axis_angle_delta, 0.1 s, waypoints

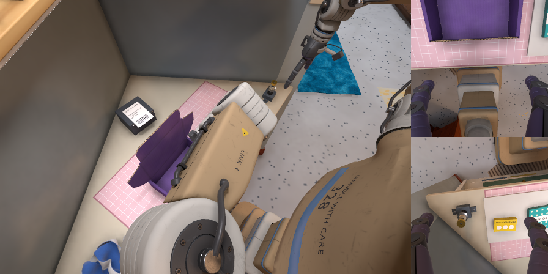R 303 -495 218, 5 4 -100, 15 99 5, 126, tips 0 -74 146, 0 74 147. L 346 -20 192, 0 0 -100, 0 -100 0, 126, tips 0 75 146, 0 -74 147. Base. Camera 256 164 730, 29 -42 -86, -82 -57 0

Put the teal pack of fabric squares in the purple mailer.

right position: -1.6 -1.1 -3.0; rotation: 0.44 -0.22 -0.87 11.3
left position: 0.0 0.0 0.0; rotation: -0.37 -0.93 -0.06 0.1
